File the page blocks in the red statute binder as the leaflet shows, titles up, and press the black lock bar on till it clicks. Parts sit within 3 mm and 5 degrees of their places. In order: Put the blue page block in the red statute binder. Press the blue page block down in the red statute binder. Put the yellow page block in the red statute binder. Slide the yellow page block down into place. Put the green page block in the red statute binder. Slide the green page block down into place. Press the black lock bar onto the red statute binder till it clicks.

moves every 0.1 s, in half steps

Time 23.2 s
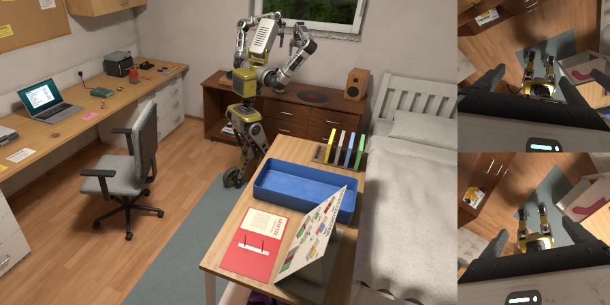C534 R630678833500600500553500415110e632638763 L597668876500600500553500415110e535638902

B527500483
R497500501 L496500499 B520500488
B513500492
B506500496
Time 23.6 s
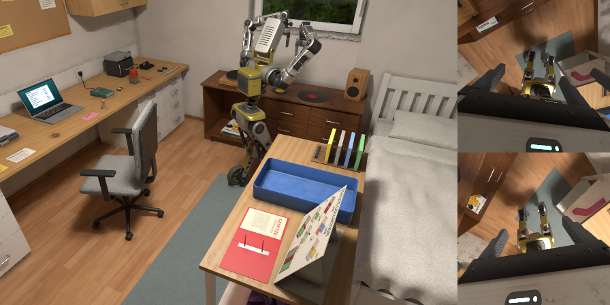C534 R639678835500600500549500413110e638638764 L608668879500600500549500413110e546638907

B502500497
B500500495
B500500490
B500500485
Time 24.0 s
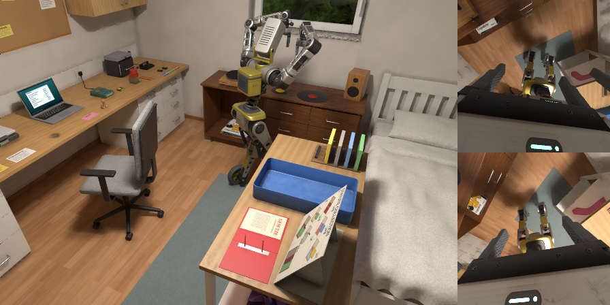C534 R639678834500600500548500412110e638638763 L609668878500600500548500412110e548638907

R501500498 B500500479
B500500474
B500500470
B500500465
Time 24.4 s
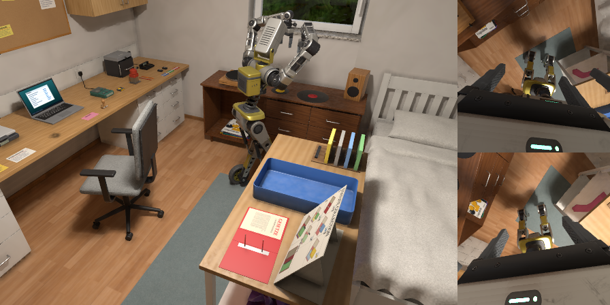C534 R641678827500600500541500409110e634638757 L614668874500600500541500409110e556638908

B500500461
R501500498 B501500456
B501500452
L503500499 B500500448
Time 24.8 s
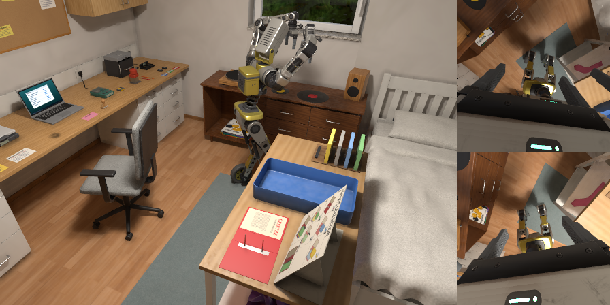C534 R642678816500600500529500404110e626638747 L622668866500600500529500404110e569638907

B499500444
B500500440
B500500437
B500500433
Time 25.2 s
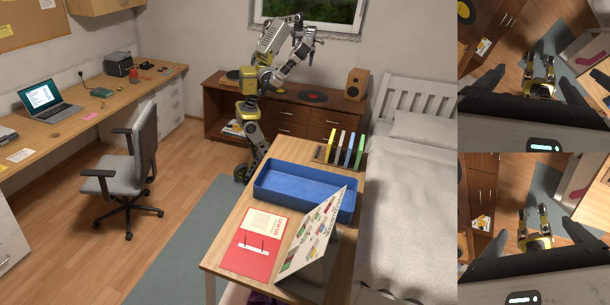C534 R642678801500600500511500401110e614638736 L631668853500600500511500401110e586638903

B500500430
B500500427
B500500425
B500500423
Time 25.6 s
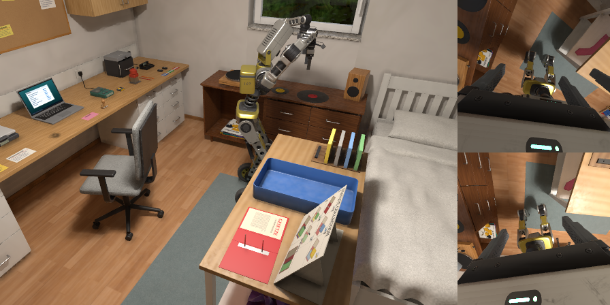C534 R638678782500600500489500401110e596638725 L639668836500600500489500401110e606638894

B500500421
B500500418
B500500417
B500500416
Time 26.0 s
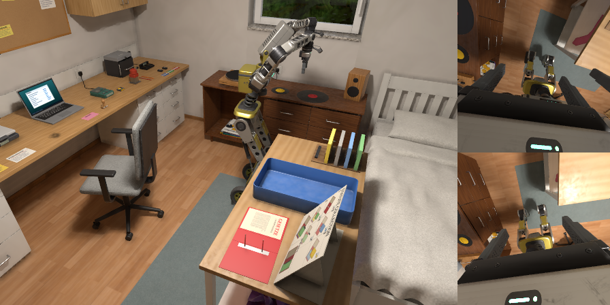C534 R628678763500600500465500406110e574638718 L642668815500600500465500406110e625638880

B500500415
B500500414
B500500414
B500500414
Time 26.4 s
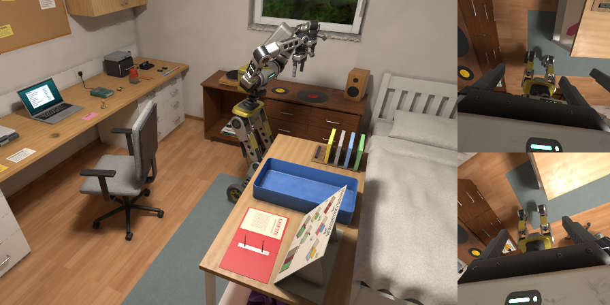C534 R614678746500600500442500419110e549638717 L641668792500600500442500419110e641638860

B500500414
B500500414
B500500415
B500500417
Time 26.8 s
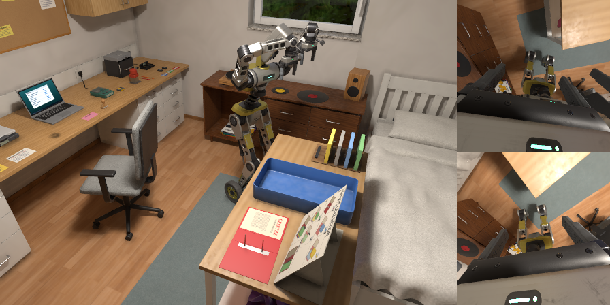C534 R595678734500600500423500437110e525638722 L633668771500600500423500437110e651638837

B500500418
B500500419
B500500421
B500500424
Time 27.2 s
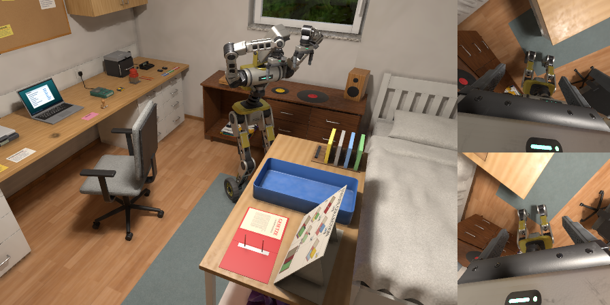C534 R575678727500600500409500458110e505638733 L621668754500600500409500458110e654638813

B500500427
B500500429
B500500432
B500500435
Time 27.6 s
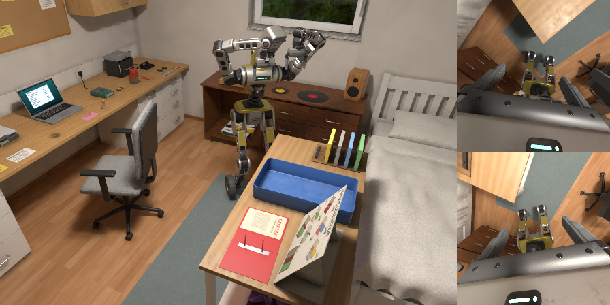C534 R557678725500600500402500478110e489638746 L607668741500600500402500478110e652638792

B500500438
B500500442
B500500446
B500500450
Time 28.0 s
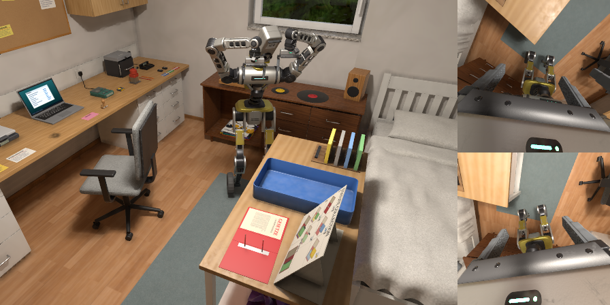C534 R541678726500600500400500496110e479638759 L594668734500600500400500496110e648638775

B500500454
B500500458
B500500463
B500500468
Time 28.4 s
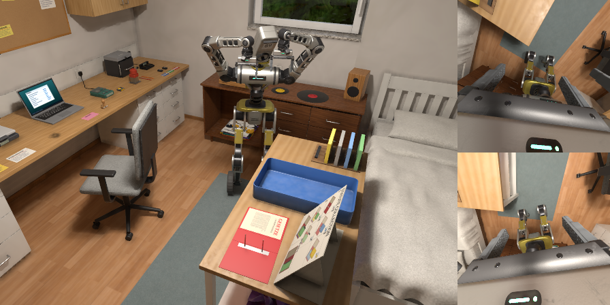C534 R531678729500600500400500509110e473638770 L584668729500600500400500509110e642638764

L502500501 B500500472
B500500477
B500500482
R503500499 B500500487
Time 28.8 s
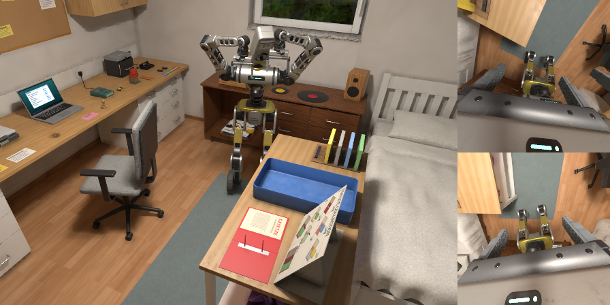C534 R525678731500600500401500516110e470638776 L578668728500600500401500516110e639638758

B500500492
hold
hold
hold
hold
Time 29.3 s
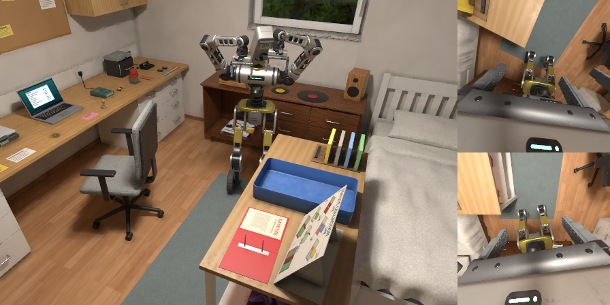C534 R524678732500600500402500518110e470638777 L577668727500600500402500518110e638638757

L497500497499502502500
L495498490499506504500
L493498483497512508500e504512482
L489498477496516511500e507518473
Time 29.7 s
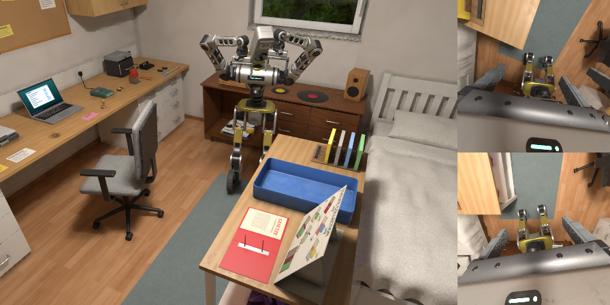C534 R524678732500600500402500518110e470638777 L576667725496600499403496524110e638639755

L487496470495518513500e507522468
L488494462494522517500e507526467
L486494455493524521500e511532462
L488492449490526524500e512538458
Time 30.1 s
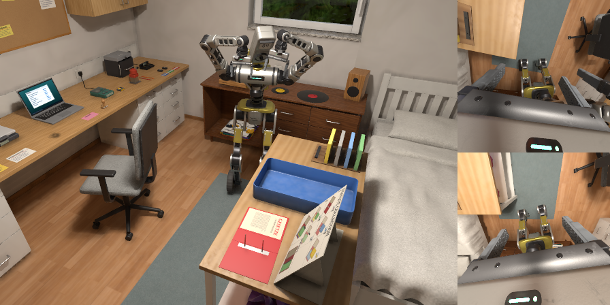C534 R524678732500600500402500518110e470638777 L573666716482598496410485540110e640645747

L491492440488524528500e515546457
L496492431488524530500e515552457
L505492424485522531500e517556457
L516494417481518531500e520562460
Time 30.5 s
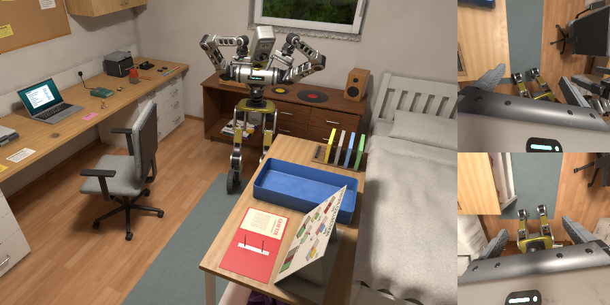C534 R524678732500600500402500518110e470638777 L573664701459591492424471557110e643656738

L528500408479514531500e521568465
L541506400479510531500e523572470
L557514397478504528500e526574475
L574524395476498526500e527576482
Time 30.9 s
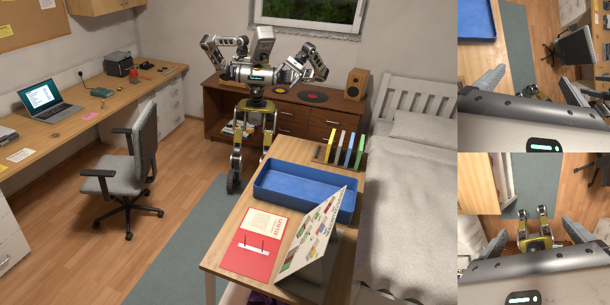C534 R524678732500600500402500518110e470638777 L583666679439577481435465567110e648671731

L592534394478494522500e525578488
L607548397477490517500e526576492
L620562404477484511500e530576504
L632572417479480505500e532568511
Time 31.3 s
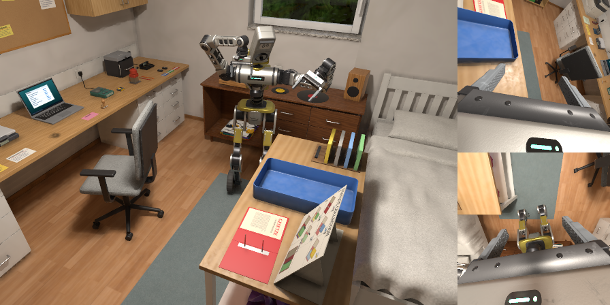C534 R524678732500600500402500518110e470638777 L607678657433565463433468567110e654688729

L641580430483478500500e529564514
L647588443484478497500e530562519
Re502500501 L648592458488478492500e528554524
L646592474492478487500e526546530
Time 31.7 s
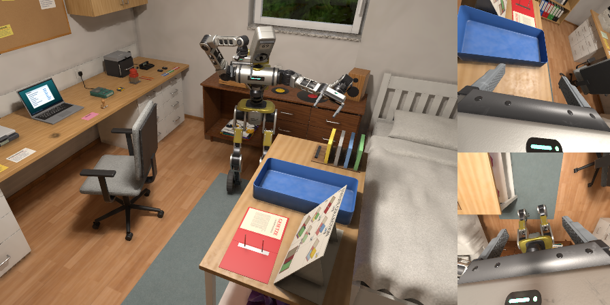C534 R524678732500600500402500518110e470638777 L639697645443562447422478558110e660701733

L641590489493478485500e526544530
L635586502495480484500e524538529
L623578511498484482500e519530530
L611568517500486483500e517522525
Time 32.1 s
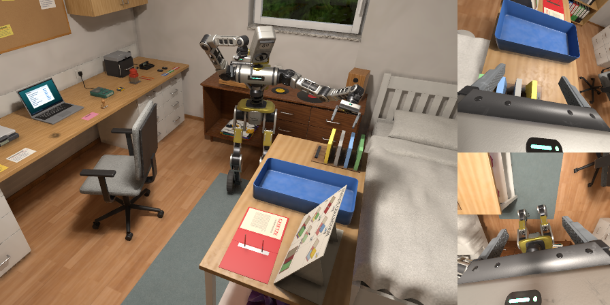C534 R524678732500600500402500518110e470638777 L668715646458566438413490548110e665709739

L596560523501486484500e517520525
L581550524503488484500e514516522
L565540520502492488500e511510517
L549530517501494490500e507510511
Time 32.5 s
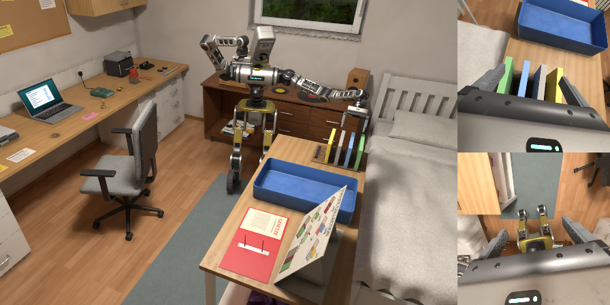C534 R524678732500600500402500518110e470638777 L684725650470571436409498541110e668712744

L533520514e506506508
L516510508501498496500
hold
hold
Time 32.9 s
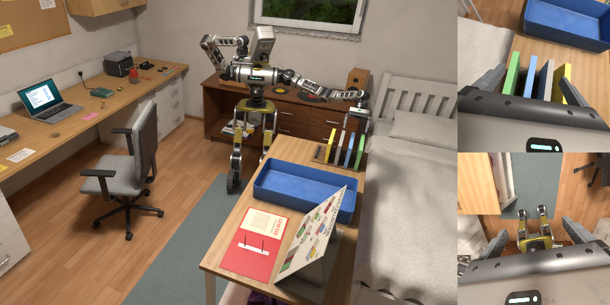C534 R524678732500600500402500518110e470638777 L688727652473572436408500539110e669713745

hold
hold
hold
L499500497
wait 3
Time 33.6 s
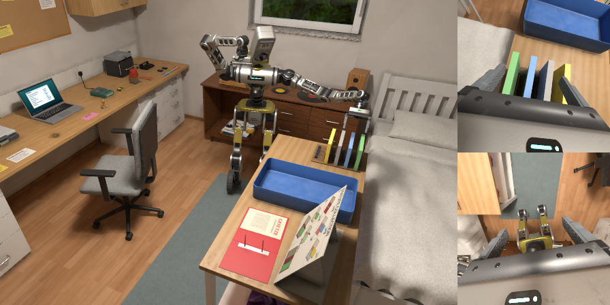C534 R524678732500600500402500518110e470638777 L687727651473572436408500539110e669713745

L499516502500500500460
L501534503500500500460
L501544503500500500460
L501546503500502500474
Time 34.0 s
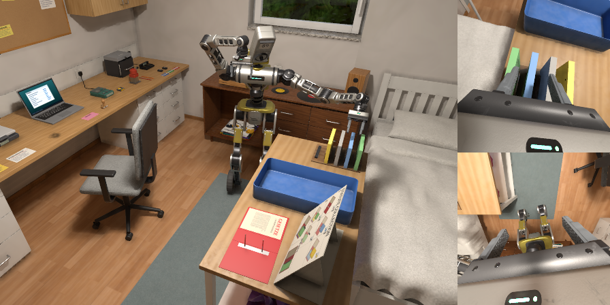C534 R524678732500600500402500518110e470638777 L688733652473572436408500539059e669716747

L502548501
L502552501
L500558500
L500562500
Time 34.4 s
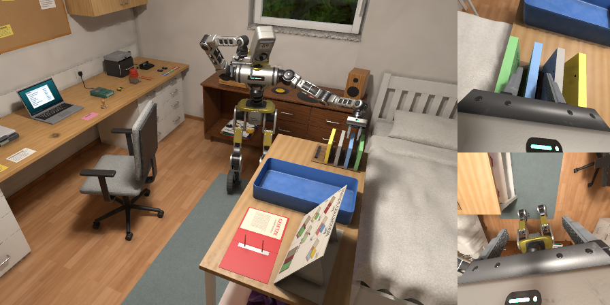C534 R524678732500600500402500518110e470638777 L688745652472572436408500540044e669721749

L500556500
L500542500
L500522500
hold
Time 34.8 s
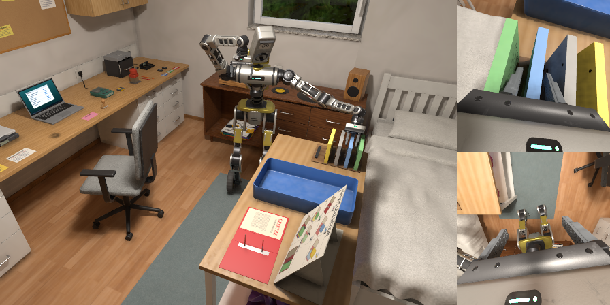C534 R524678732500600500402500518110e470638777 L688754652472572436408500540044e668724749

hold
L500500500500500500460
L500500500500500500460
L500500500500500500460
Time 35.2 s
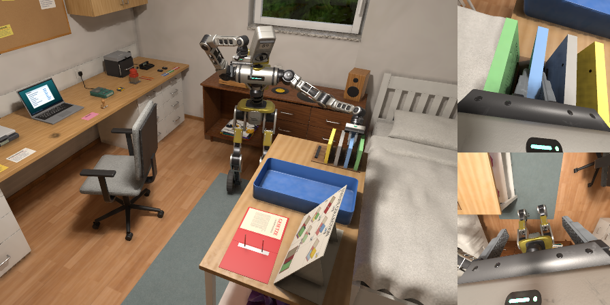C534 R524678732500600500402500518110e470638777 L688754652472572436408500540020e668724749

L500500500500500500480
L500496500
L500478500
L500452500
L500422500
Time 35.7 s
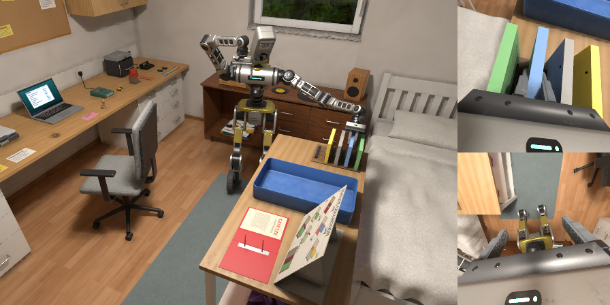C534 R524678731500600500402500518110e470638777 L688750652472572437408500540020e668723749

L502404501497498501500
L506398500494490511500
L513398498489484519500
L522398499488480523500
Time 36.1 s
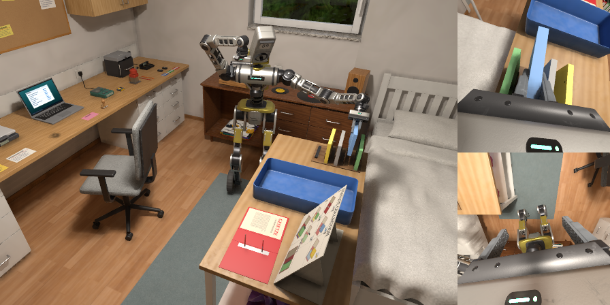C534 R524678732500600500402500518110e470638777 L689729652471568432406495534020e670716747

L525400500487478525500
L529398502485478525500
L531394502485476525500
L532394505487476525500
